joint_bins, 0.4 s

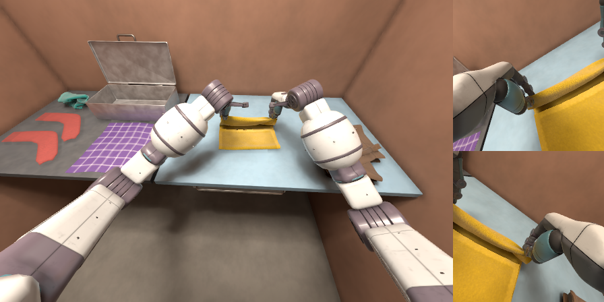R joints 64 29 -25 102 23 -77 24, 851 -199 952, 21 1 -98, 97 9 21, 0, tips 22 57 151, 31 67 155, 6 60 151. L joints 73 22 -45 102 12 -86 49, 837 44 949, 21 1 -98, -98 -6 -21, 0, tips 25 -52 151, 34 -71 155, 6 -68 153. Torso joints 452. Base. Head 3 49. Camera 208 4 1406, 66 3 -75, 5 -100 0

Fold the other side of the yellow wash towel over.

111 134 131 146 121 137 135 0 128 128 128 128 128 128 128 128 128 118 133 124 144 115 129 136 0 128 128 128 128 128 128 128 128 128 128 128 128 128 128 128
